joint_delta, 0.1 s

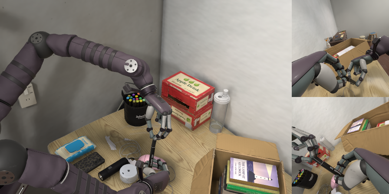R joints -37 66 -18 89 -68 -44 123, 620 292 184, -38 85 -36, 92 31 -22, 8, tips 14 31 139, 24 54 140, 6 54 140, -9 37 58, -23 35 53. L joints 69 38 73 92 -20 44 -21, 624 339 278, -3 -41 -91, -92 36 -13, 5, tips 15 -32 139, 24 -49 140, 7 -53 140, -9 -36 58, -23 -35 53. Torso joints 519. Camera 721 -444 1016, -13 80 -58, 98 17 1

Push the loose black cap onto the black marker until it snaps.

R500499500499500499500492t504528489i497486493m500486493r500500500l500500499 L499504492514498484498495t503476491i497511495m499514492r500500500l500501500
